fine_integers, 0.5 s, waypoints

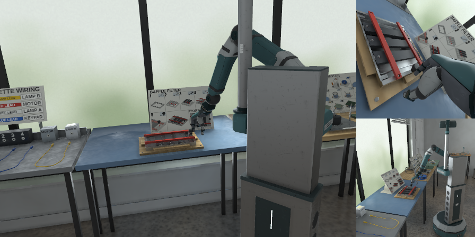R 135 576 71, 0 0 -100, 16 99 0, 35, tips 15 9 125, 15 75 125, 6 43 74. Base. Camera -1007 -353 573, 70 66 -27, 67 -74 -6
13514,57560,7096,-2494,-31278,-66,3529,1505,896,12456,1462,7546,12458,588,4303,7431,0,0,0

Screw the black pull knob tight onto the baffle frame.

11841,59166,6953,-1974,-31326,-124,4147,1521,806,12437,1771,8822,12534,581,4316,7368,-25,0,13
